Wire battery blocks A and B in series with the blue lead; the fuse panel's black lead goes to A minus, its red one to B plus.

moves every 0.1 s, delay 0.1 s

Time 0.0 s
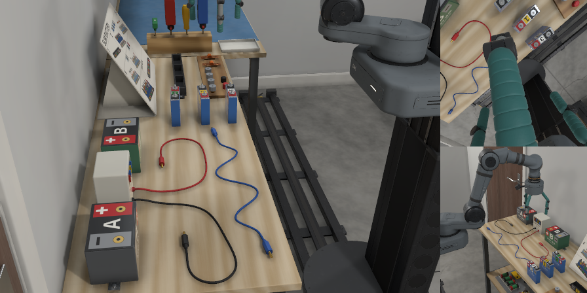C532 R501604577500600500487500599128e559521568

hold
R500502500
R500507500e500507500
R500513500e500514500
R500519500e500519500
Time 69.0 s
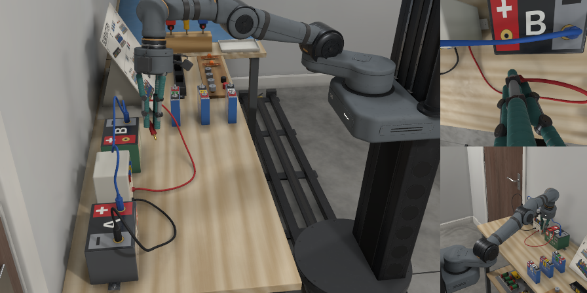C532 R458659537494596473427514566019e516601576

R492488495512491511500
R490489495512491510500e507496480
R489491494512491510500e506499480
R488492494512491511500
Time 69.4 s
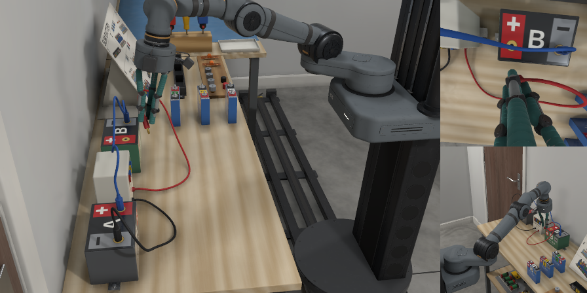C532 R454654535481598489418490556019e519598568

R488493493511491511500
R488495493511491511500
R486497494512491511500
R486499493512491511500
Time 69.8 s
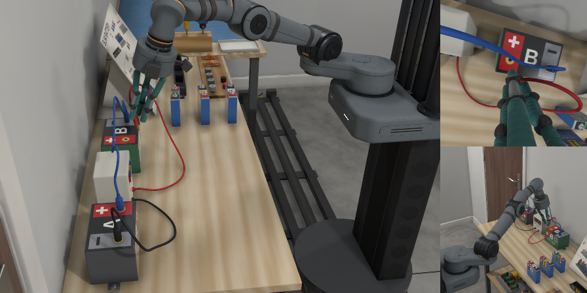C532 R449651532466594502414468541019e522597560

R488503494511491511500
R491507495511491510500
R495509498508493508500
R498509499505495505500
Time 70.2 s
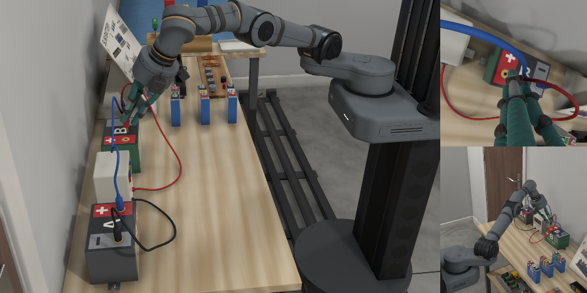C532 R444652529451586513417449522019e526601556

R500506500503498502500
hold
R501500500500500500500
hold
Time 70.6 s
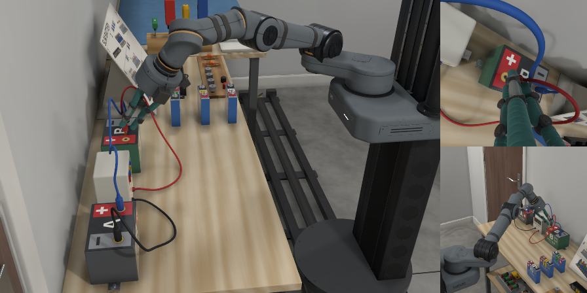C532 R444655529446583515418444515019e528603555

R500499501
hold
hold
hold
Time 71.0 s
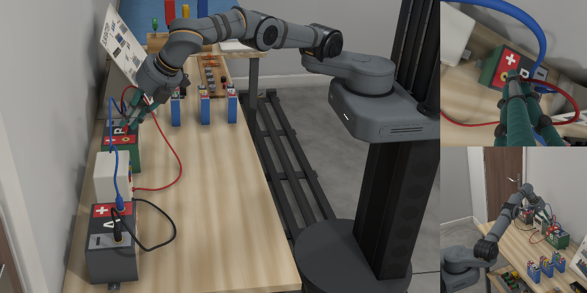C532 R444655529446583515418444515019e528603556

R500500500
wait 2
R500501500
R500503501499500501500
R499505501
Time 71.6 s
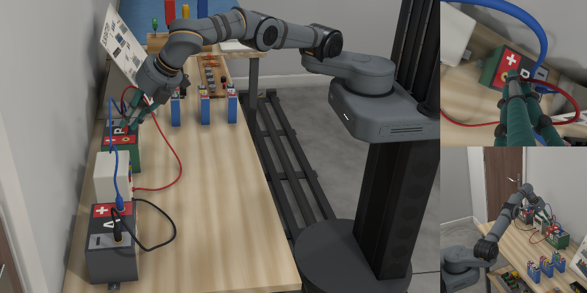C532 R444655529446583515419444515019e528603556

R499505501
R500506500
R500506500e500508501
R501506500e501507501
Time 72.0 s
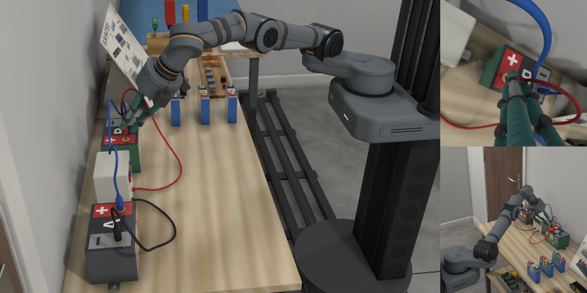C532 R443657529445582514419444516019e528605557

R500506501e500504501
R500506500
R500506500
R500507500
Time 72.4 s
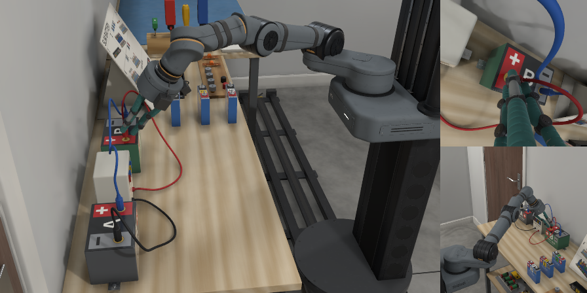C532 R443659529445582514419443516019e528607557

R500508500
R500508500
R500510500
R500511500
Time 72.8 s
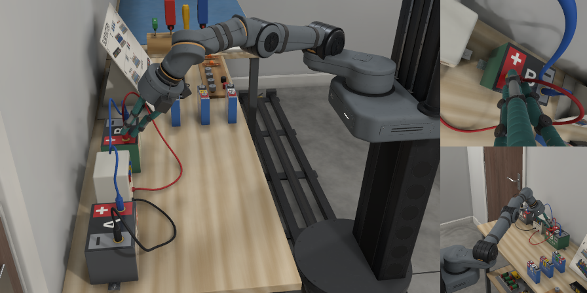C532 R444661529444582514420443516019e528608557

R501512500
R501513500
R501514500
R501516500
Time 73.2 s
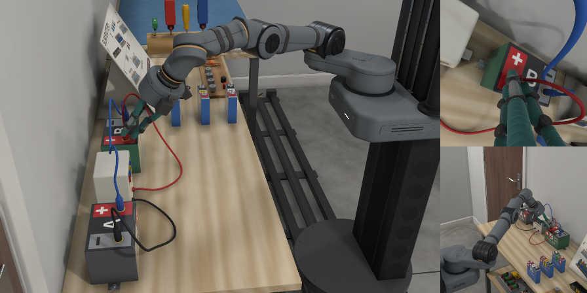C532 R443662529443581514421441516019e529609557

R501519500
R501521500
R502523500
R502526500
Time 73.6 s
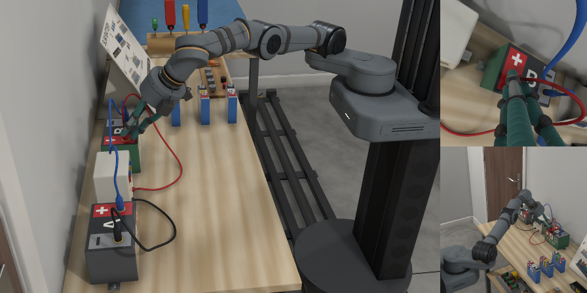C532 R443662529441580514422440516019e529610558

R497503499500500499500
hold
hold
R498501499
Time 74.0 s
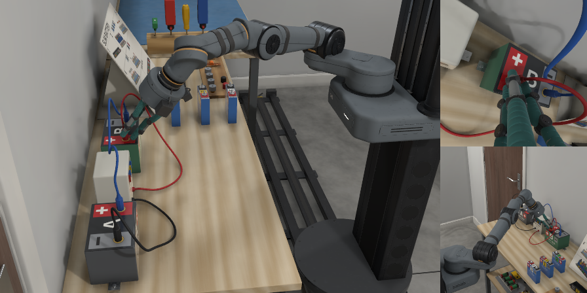C532 R443662529442580514421440516019e530610558

hold
hold
R498499499
R498497499
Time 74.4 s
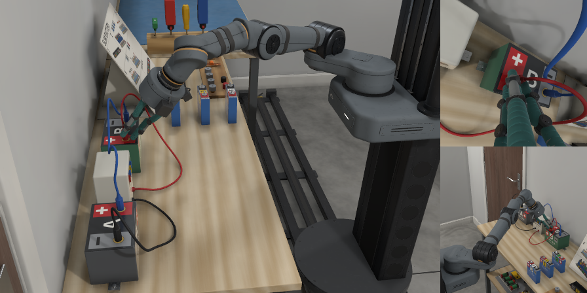C532 R443662529442580514421440516019e530610558

hold
hold
hold
R500500500500500500500
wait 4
R500500500500500500510
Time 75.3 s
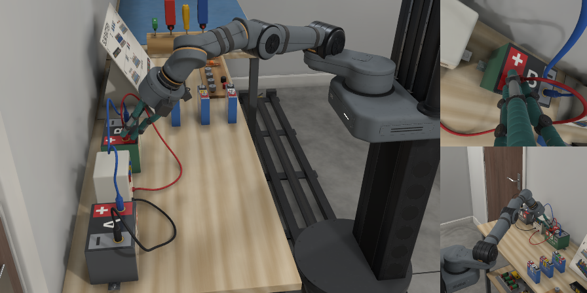C532 R443662529443581514421441516019e529609558

R500500500500500500507
hold
hold
R501498499500500500506
